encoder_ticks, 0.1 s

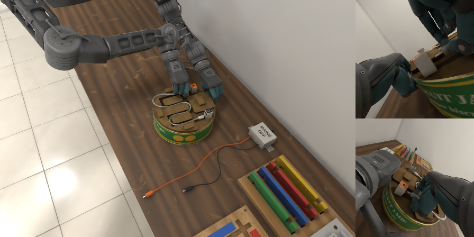R joints 69 0 -100 85 25 -93 109, 508 107 80, 17 -4 -99, 95 -27 17, 0, tips 18 37 106, 19 57 107, 7 45 63, -10 43 55. L joints 0 20 -16 102 2 -26 19, 594 195 45, 55 -11 -83, -81 15 -56, 0, tips 16 -42 105, 20 -51 107, 7 -44 64, -10 -42 57. Torso joints 396. Base. Camera 1042 -338 826, -48 38 -79, 60 80 3
2836,2043,912,3019,2330,988,3283,0,18,37,106,19,57,107,7,45,63,-10,43,55,2046,2279,1866,3207,2070,1756,2264,0,16,-42,105,20,-51,107,7,-44,64,-10,-42,57,396,0,0,2048

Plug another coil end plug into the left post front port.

2836,2045,912,3022,2330,987,3283,0,19,50,99,23,41,95,7,45,63,-10,42,56,2045,2276,1864,3208,2067,1757,2264,0,20,-56,96,22,-36,97,7,-45,63,-10,-43,57,396,0,0,2048
